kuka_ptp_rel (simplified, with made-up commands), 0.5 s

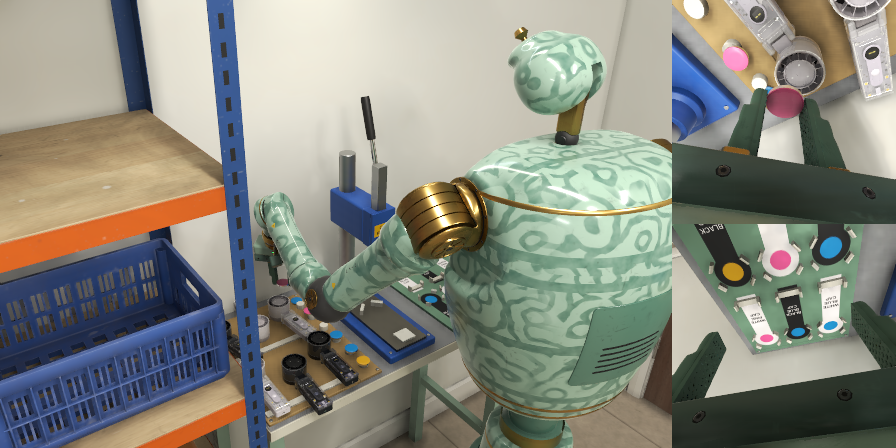R joints 24 14 -33 121 68 -139 82, 428 -117 155, 37 8 -93, -20 98 0, 110. L joints 36 21 -4 77 71 -125 9, 533 349 99, 14 -10 -98, 57 82 -1, 30. Torso joints 414. Base. Camera -699 732 930, 81 -35 -47, -39 -92 0

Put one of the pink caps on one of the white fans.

L: PTP_REL {A1 2.31, A2 0.36, A3 -0.31, A4 -3.98, A5 -1.15, A6 2.13, A7 -2.72}
L: GRIP(24.8)
